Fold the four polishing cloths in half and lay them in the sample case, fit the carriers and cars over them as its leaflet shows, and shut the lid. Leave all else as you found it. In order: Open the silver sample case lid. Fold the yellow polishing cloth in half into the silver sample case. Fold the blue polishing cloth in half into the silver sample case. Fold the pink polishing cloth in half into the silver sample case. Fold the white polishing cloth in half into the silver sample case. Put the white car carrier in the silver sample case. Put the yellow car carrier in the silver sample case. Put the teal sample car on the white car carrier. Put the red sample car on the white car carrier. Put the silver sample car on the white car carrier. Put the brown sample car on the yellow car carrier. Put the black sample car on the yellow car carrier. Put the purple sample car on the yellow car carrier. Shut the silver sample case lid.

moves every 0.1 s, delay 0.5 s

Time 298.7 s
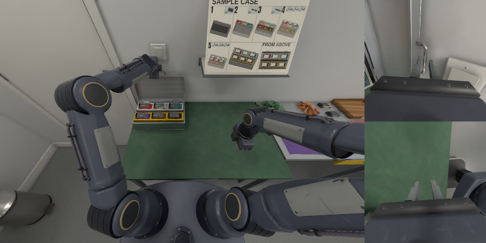C552 R562638322500600500500500400030e576533260 L457599436499555583499417555020e435550313 E500552

L500502502500500501500
L499500501
hold
hold
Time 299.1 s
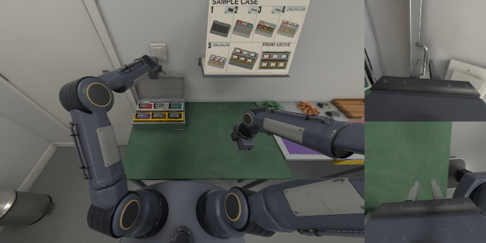C552 R562638322500600500500500400030e576533260 L457601438499555583499417555020e435552315 E500552

L500499499500500500497
L500499499500500500496
hold
hold
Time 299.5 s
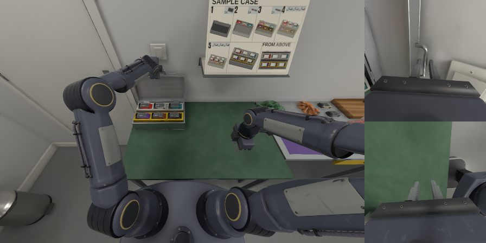C552 R562638322500600500500500400030e576533260 L457602439499556583500417556020e435553316 E500552

hold
L500499498501500500497
hold
L500499499500500500497
hold
L499498500500500499497
hold
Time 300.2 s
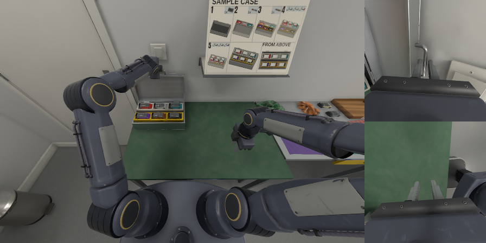C552 R562638322500600500500500400030e576533260 L457602439499555583500417555013e436553316 E500552

hold
hold
hold
hold
